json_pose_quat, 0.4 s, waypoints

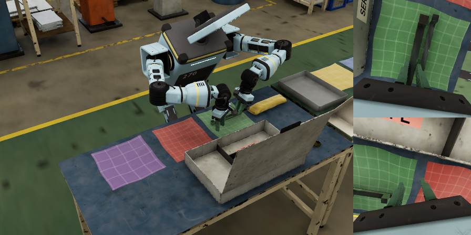R 512 -120 74, 0 0 -100, 42 -91 0, 42. L 445 55 62, 0 -25 -97, -100 1 0, 19. Base. Camera 1682 -1077 1272, -68 41 -61, 52 86 -1
{"right": {"position": [0.512, -0.120, 0.074], "rotation": [0.000, -0.977, -0.215, 0.002], "gripper": 0.042}, "left": {"position": [0.445, 0.055, 0.062], "rotation": [0.089, 0.697, -0.706, 0.089], "gripper": 0.019}, "base": [0.000, 0.000, 0.000]}

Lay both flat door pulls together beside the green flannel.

{"right": {"position": [0.539, -0.129, 0.076], "rotation": [0.000, -0.996, -0.085, -0.001], "gripper": 0.044}, "left": {"position": [0.441, 0.029, 0.046], "rotation": [0.089, 0.708, -0.694, 0.092], "gripper": 0.000}}
